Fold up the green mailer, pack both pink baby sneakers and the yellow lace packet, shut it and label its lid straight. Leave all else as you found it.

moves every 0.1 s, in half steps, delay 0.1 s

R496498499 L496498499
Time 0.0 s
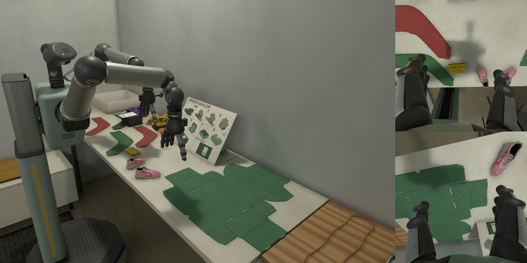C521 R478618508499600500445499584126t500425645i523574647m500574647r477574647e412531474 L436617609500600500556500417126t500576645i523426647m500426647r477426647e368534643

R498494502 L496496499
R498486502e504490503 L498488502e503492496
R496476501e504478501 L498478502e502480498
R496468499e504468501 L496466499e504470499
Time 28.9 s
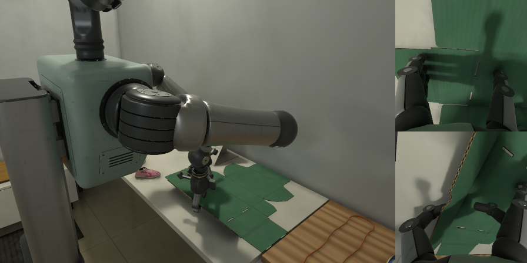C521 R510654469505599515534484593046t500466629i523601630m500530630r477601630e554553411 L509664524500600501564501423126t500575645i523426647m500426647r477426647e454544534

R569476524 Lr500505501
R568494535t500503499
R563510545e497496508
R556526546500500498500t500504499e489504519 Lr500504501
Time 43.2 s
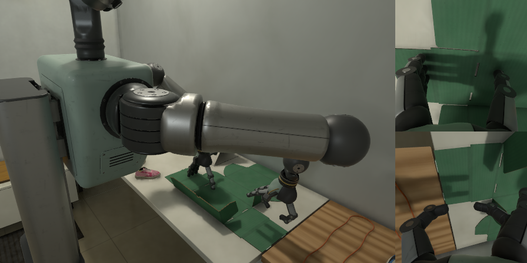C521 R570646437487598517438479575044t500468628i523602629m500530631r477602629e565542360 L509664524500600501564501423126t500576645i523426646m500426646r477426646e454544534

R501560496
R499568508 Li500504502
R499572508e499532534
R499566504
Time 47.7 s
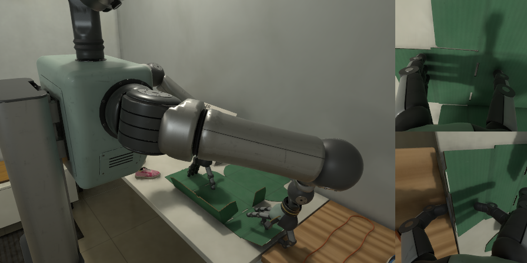C521 R567664440481595523439470574045t500467629i523602629m500530631r477602629e564553364 L510664524500600501564501423126t500575645i523426647m500426647r477426647e454544534

R473456535e504480513 Lt500495502
R478436527500500500500e505466505 Lm500503501
R478426525498500498500e507464509 Li500503500r500503500
R471434532495500495500
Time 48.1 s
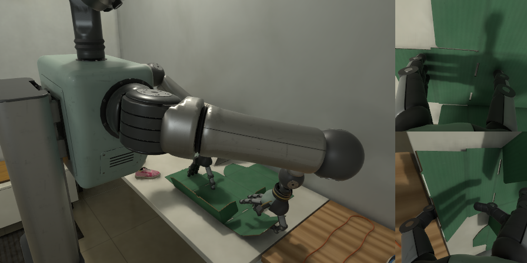C521 R562652446482596523439471574045t500467629i523602629m500530631r477602629e565547365 L510664524500600501564501423126t500575645i523426647m500426647r477426647e454544534

R464444542495500495500t500501500
R462450545495500495500 Lr500502501
R460456543493500495500 Lt500495502m500503501
R455464548489500494500
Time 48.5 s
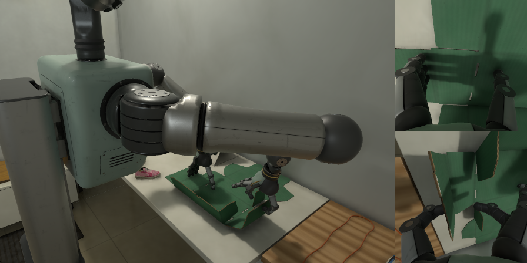C521 R555641454486597518438477575045t500467629i523602629m500530631r477602629e566542373 L510664524500600501564501423126t500576645i523426646m500426647r477426646e454544534

R450472554487500492500e492478586
R448480555487500490500t500502500 Lm500503501
R446486555487500490500
R448494554487500490500 Li500502502
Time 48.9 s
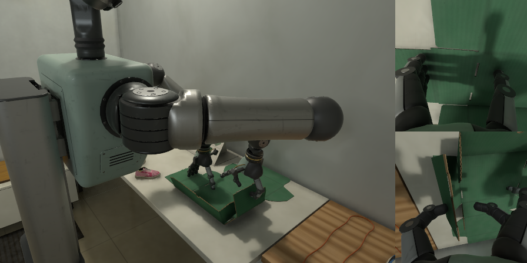C521 R544636465493599509437489577045t500467629i523602629m500530631r477602629e563538392 L510664524500600501564501423126t500576645i523426646m500426646r477426646e454544533

R453502552487500488500
R455510548487500488500t500502499e460494598
R469512532489500490500e465484578
R514502484e497478506 Li500503501
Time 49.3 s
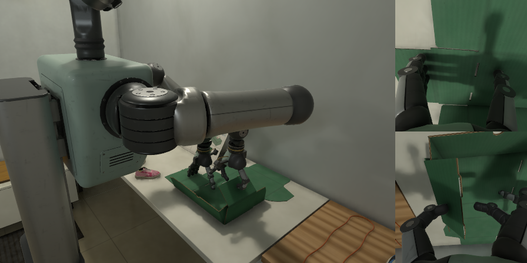C521 R535637475501600499437501577044t500469628i523602629m500530631r477602629e556537411 L510664524500600501564501423126t500576645i523426647m500426646r477426646e454544533

R559492437502500502500e532478432 L494514499
R576496419505500505500t500500501 L496486499
R576504419505500505500 L494452499502492502500
R562512430507500505500t500499501 L482426502500468500500t500497501i500499500m500499500r500499500
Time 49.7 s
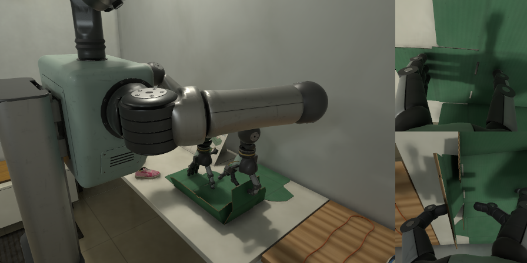C521 R550637460499600501436498577044t500469629i523602629m500530631r477602629e563534394 L509660524499600502565502424126t500572646i523428648m500428647r477428647e453541535

R549504436505500505500t500499500 L463418503500446500500t500502499i500498499
R534462442498500498500 L457420502500438498500t500504498m500498499
R518424458493500493500e499450478 L459422503498438498500
R488420498493490493500 L461422505498438500500
